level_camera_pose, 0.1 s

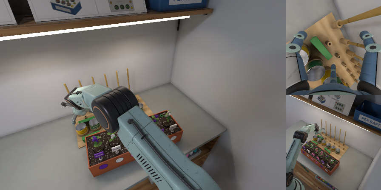R -368 630 596, -23 87 44, 57 -25 79, 142, tips 0 -82 146, 71 41 146, -71 41 146. Base. Camera 1574, 0 63 77, 100 0 0
R408658399477587544557475579142t500500500i500500500m500500500 B500500500

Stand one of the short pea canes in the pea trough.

R409657399476586545557475578142t500507500i495497500m505497500
